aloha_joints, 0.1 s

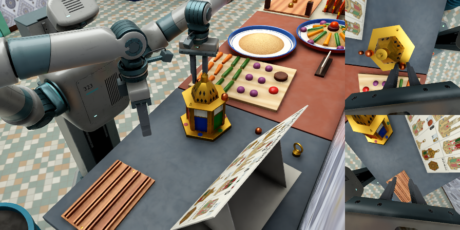R joints 145 26 -114 106 -42 83 12, 467 -96 241, 0 0 -100, 82 -58 0, 42. L joints 131 55 -97 132 -55 94 10, 386 254 154, 0 0 -100, -92 -40 0, 27. Torso joints 488. Base. Camera 939 -449 794, -53 52 -67, 75 66 -8
[2.287, 0.959, -1.701, 2.299, -0.965, 1.644, 0.171, 0.21, 2.533, 0.448, -1.986, 1.850, -0.739, 1.455, 0.209, 0.33, 0.488, 0.000, 0.000, 0.000]

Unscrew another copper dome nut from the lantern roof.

[2.286, 0.960, -1.700, 2.298, -0.965, 1.645, 0.158, 0.21, 2.533, 0.448, -1.986, 1.852, -0.739, 1.454, 0.209, 0.33, 0.488, 0.000, 0.000, 0.000]
